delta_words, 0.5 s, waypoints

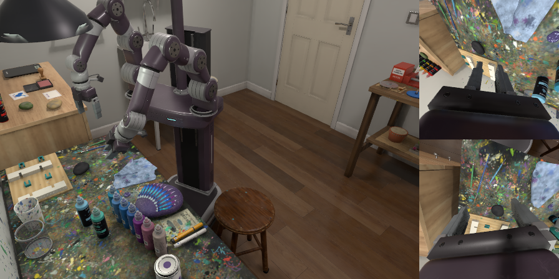R -535 608 1124, 0 100 1, 89 0 -46, 94. L -396 665 905, -61 76 21, 27 45 -85, 30. Base. Camera 829, 0 56 83, 100 0 0

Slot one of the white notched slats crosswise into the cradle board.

R right 1 up 2 away 8 tipnear 1 L right 1 up 4 away 8 tipnear 1 B553498484
